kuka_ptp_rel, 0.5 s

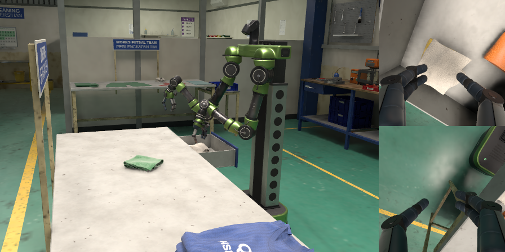R joints 30 20 119 -18 -102 -161, 484 -488 902, 0 0 -100, -53 85 0, 50, tips 0 -34 145, 12 33 146, -12 33 147. L joints -48 6 114 -30 -106 -114, 377 -69 765, -12 -14 -98, 87 47 -17, 56, tips 0 37 145, 12 -36 147, -12 -36 146. Torso joints 488. Base. Camera 1231 2202 1441, -31 -92 -23, -95 32 1

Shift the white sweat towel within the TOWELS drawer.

R: GRIP(50.2)
L: PTP_REL {A1 -6.63, A2 -1.15, A3 -0.73, A4 -2.39, A5 6.62, A6 -7.01}
L: GRIP(55.8)
